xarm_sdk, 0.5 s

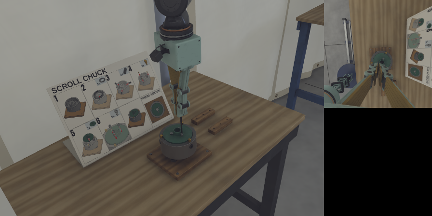R 401 -568 1076, 0 0 -100, -20 -98 0, 4. Camera 922 -4 1597, -52 -65 -56, -75 66 -8
arm.set_servo_cartesian([400.6, -567.6, 1076.4, 180.0, -0.1, -11.6])
arm.set_gripper_position(17)

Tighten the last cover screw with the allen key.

arm.set_servo_cartesian([400.6, -567.6, 1076.4, 180.0, -0.1, 35.1])
arm.set_gripper_position(0)
